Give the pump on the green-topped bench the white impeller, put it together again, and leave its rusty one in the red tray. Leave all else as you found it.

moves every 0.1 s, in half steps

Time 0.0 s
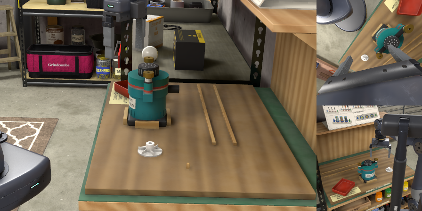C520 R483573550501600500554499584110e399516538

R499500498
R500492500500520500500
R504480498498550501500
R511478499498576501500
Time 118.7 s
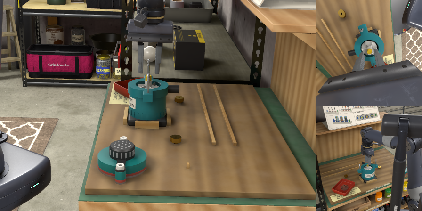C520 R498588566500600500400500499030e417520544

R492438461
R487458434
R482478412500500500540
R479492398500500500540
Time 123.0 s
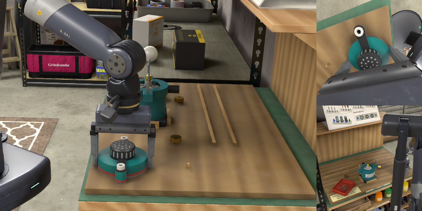C520 R486622498500600500400500499104e418521525

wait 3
R497484499
R497466499
R500444500
R500428500
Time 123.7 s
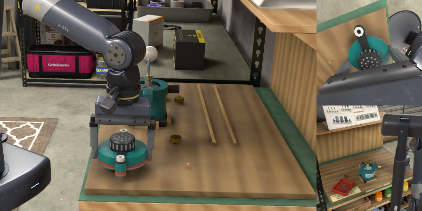C520 R486615498500600500400500499104e416520527

R500410500
R500398500
R500394504
R499398512
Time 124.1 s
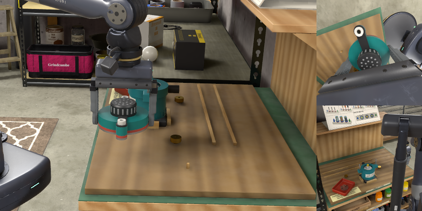C520 R486595499500600500400500499104e409518529

R504412528
R507432546
R512454569
R514472585
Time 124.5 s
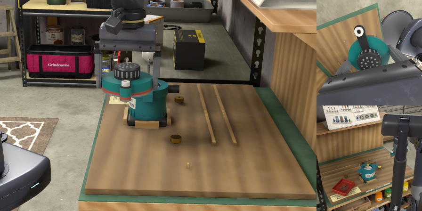C520 R487580509500600500400500499104e407517532

R517486598
R515494603500500500500
R516498605
R517498607
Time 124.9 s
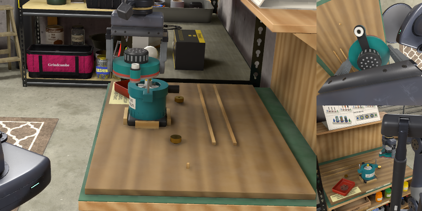C520 R491578528500600500400500499104e407517536

R518498604
R518498604
R518498600
R515500590
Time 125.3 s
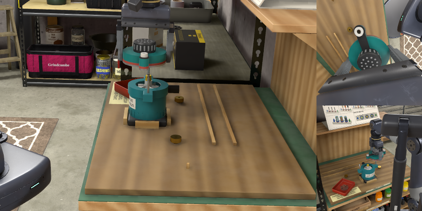C520 R495578554500600500400500499104e412518540

R511506571
R507514551
R504520528
R500524513
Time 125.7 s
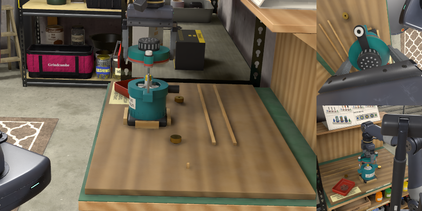C520 R497581566500600500400500499104e416519544

R499514503
hold
hold
hold
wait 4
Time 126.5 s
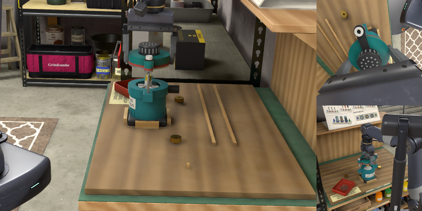C520 R498584567500600500400500499104e416520544

hold
R498498496499500498500
R498502496
R497506499
R497508499
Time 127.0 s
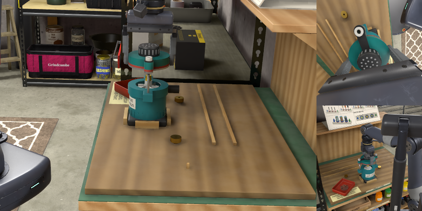C520 R498585567500600500400500499104e416520544

R499508498
R498508496
R496508497
R497506499
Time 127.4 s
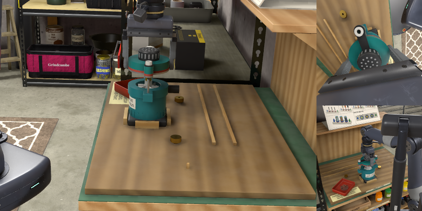C520 R497587566500600500400500499104e416520544

R499506498
R499508498
R497508499
R497508499
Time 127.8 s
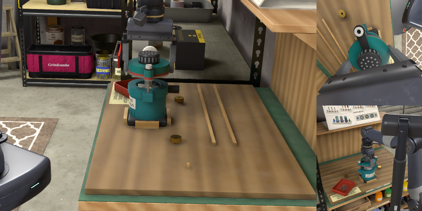C520 R498590566500600500400500499104e417520544

R497508499
R499508498
R497508499
R496508497
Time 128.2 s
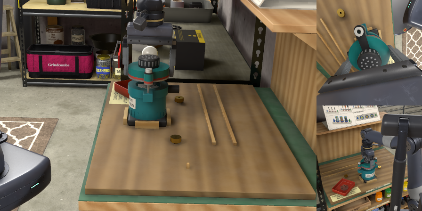C520 R498592567500600500400500499104e417520544

R496508497
R499508498
R499508498
R497508499
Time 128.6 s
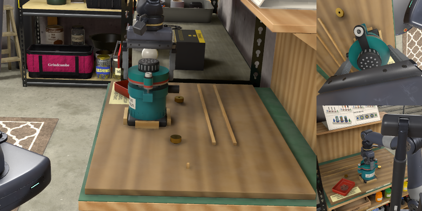C520 R498595566500600500400500499104e417520544

R497508499
R499508498
R499508498
R497504499
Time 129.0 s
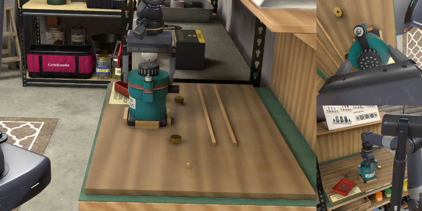C520 R498597566500600500400500499104e418520544

R497500499
hold
hold
R497496499
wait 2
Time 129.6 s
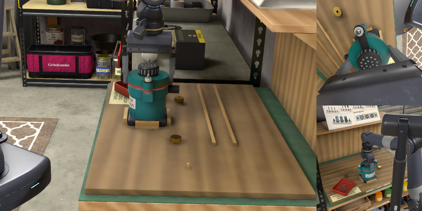C520 R497597566500600500400500499104e418520544

hold
R499498498500500500510
hold
hold
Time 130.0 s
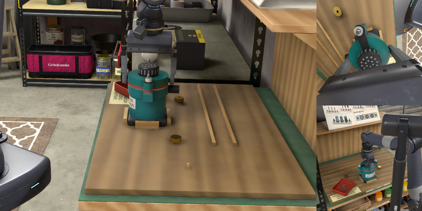C520 R498597566500600500400500499110e418520544

hold
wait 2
R497478499
R499454498500498500500
R501434493500492500500
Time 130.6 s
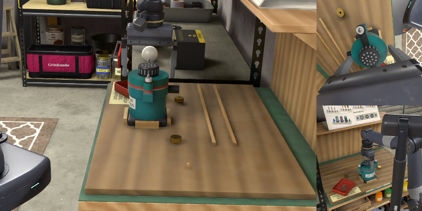C520 R498593567500600500400500498110e417520544

R505426484500484500500
R514438467500480500500
R524458448500478500460
R534480429500476500460
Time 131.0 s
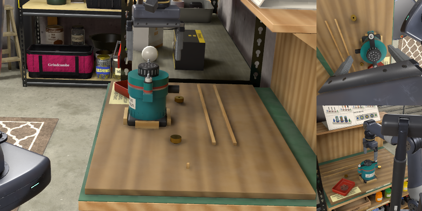C520 R502579558500600500402500482104e418520542

R541492416500476500460
R543504411500476500460
R541514412500476500460
R536532424500476500460
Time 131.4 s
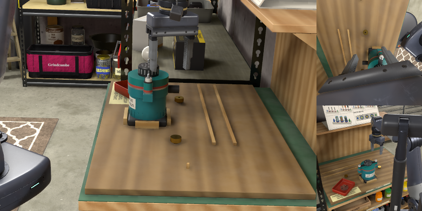C520 R511581539500600500407500464068e426523538

R530552438500476500466
R518572458499476498500
R508586477499476498500
R501590490500476500500
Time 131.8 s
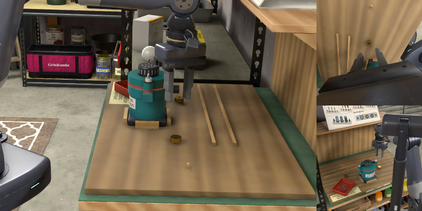C520 R515598531500600500415500448039e432525535

R498586496500478500500
R497568499499478498500
R498544501499478498500
R498520501500486500500
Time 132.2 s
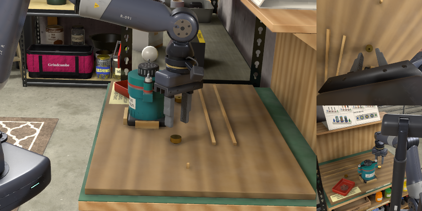C520 R515611531500600500424500435039e435527535

R497506499
hold
hold
R497514499502500499500
R497532499
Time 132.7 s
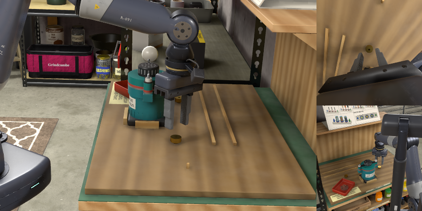C520 R515613531500600500425500434039e435527535

R499536498
R499528498
R497522499
R497518499
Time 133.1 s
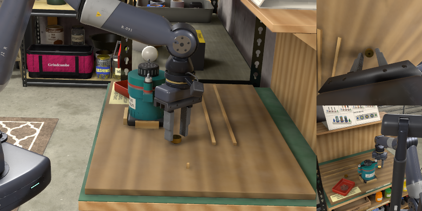C520 R516619531500600500425500434039e438528534

R497510499
hold
hold
hold
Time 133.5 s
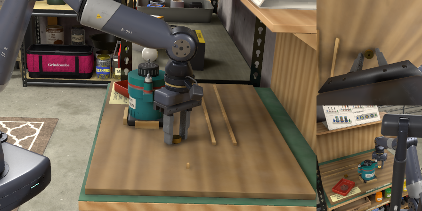C520 R515621531500600500425500434039e438529534

R500498500500500500483
hold
hold
hold
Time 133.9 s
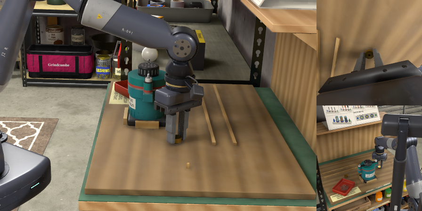C520 R516621531500600500425500434025e438529534

R497498499499500498494
hold
hold
hold
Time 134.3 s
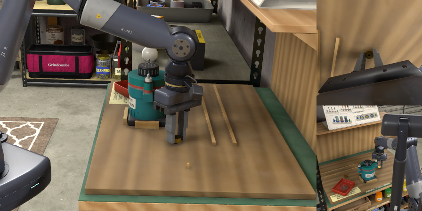C520 R516621531501600500425500434025e438529535

R497472499500496500500
R497442499500492500500
R497414499500482500500
R499396498500472500500
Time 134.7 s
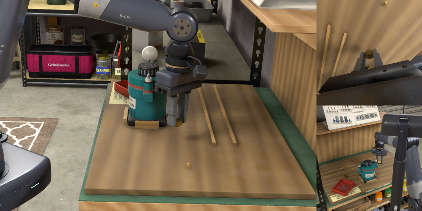C520 R515607531501600500432500427025e434527535

R497388499501468502500
R495388503501466502500
R485396515500466500500
R471410527500466500500
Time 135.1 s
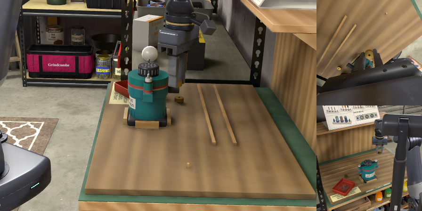C520 R513584534500600500452500412025e430524535

R452438546500466500500
R439466560502466499500
R438490561500466500500
R444506553501468502500
